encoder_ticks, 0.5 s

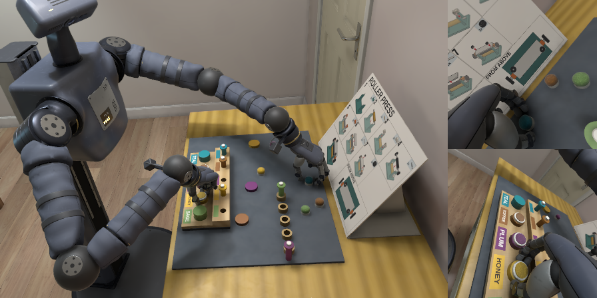R joints 38 48 -47 124 73 -71 -17, 403 -109 46, 0 0 -100, 24 97 0, 31, tips 15 24 124, 24 69 125, 6 70 125, -10 43 56, -22 42 50. L joints 70 7 -73 55 43 -61 42, 715 11 27, 0 0 -100, -99 16 0, 34, tips 15 -22 124, 24 -72 125, 7 -71 125, -10 -40 66, -21 -39 59. Torso joints 657. Base. Camera 679 -892 848, -19 77 -61, 98 17 -9
2477,2599,1510,3458,2881,1245,1849,31,15,24,124,24,69,125,6,70,125,-10,43,56,-22,42,50,2847,2131,1216,2672,2533,1359,2525,34,15,-22,124,24,-72,125,7,-71,125,-10,-40,66,-21,-39,59,657,0,0,2048

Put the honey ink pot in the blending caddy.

2477,2599,1510,3457,2880,1244,1849,34,15,22,124,24,72,125,6,72,125,-10,44,56,-22,42,50,2848,2131,1216,2672,2532,1359,2525,22,15,-29,124,24,-64,125,7,-64,125,-10,-41,66,-21,-39,58,657,0,0,2048
